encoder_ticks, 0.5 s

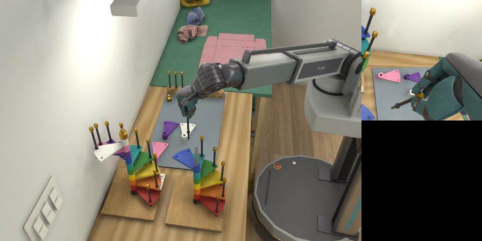R joints -52 107 226 -37 -104 79, 559 474 1148, -3 -1 -100, 79 -62 -2, 4, tips 15 38 122, 24 55 121, 6 58 123, -8 29 64, -17 31 56. Torso joints 648. Base. Camera 290 1380 1966, 23 -71 -67, -96 -27 -4
1460,3263,226,1625,860,2947,4,15,38,122,24,55,121,6,58,123,-8,29,64,-17,31,56,648,0,0,2048

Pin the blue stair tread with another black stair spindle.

1420,3261,252,1631,866,2968,0,15,49,118,23,51,120,6,51,120,-8,29,63,-16,31,57,648,0,0,2048
